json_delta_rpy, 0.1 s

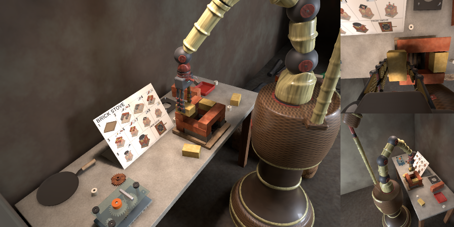R 552 50 230, 1 1 -100, -46 -89 -1, 54. Base. Camera 356 1072 949, 21 -78 -59, -98 -20 -9

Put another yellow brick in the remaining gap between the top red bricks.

{"arm": {"position": {"x": -9.4, "y": -4.0, "z": -7.0}, "rotation": {"roll": 0.1, "pitch": 0.0, "yaw": 0.1}, "grip": 0.30}}
